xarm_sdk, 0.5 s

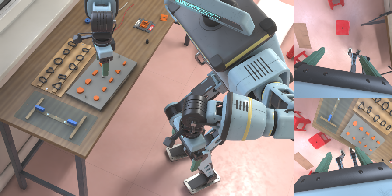R 508 -106 263, 0 0 -100, -13 -99 0, 73. L 429 363 306, 0 0 -100, 0 -100 0, 110. Base. Camera 919 911 1456, -32 -53 -78, -89 44 7
right.set_servo_cartesian([507.7, -105.5, 263.1, -180.0, -0.3, -7.4])
right.set_gripper_position(564)
left.set_servo_cartesian([429.4, 363.3, 306.5, 180.0, 0.0, 0.0])
left.set_gripper_position(850)
base.move(0.0, 0.0, 0.0)

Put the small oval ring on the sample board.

right.set_servo_cartesian([489.1, -205.0, 200.1, -180.2, 0.3, -19.0])
right.set_gripper_position(278)
left.set_servo_cartesian([429.4, 363.7, 306.4, 180.0, 0.0, 0.0])
base.move(0.0, 0.2, 0.0)
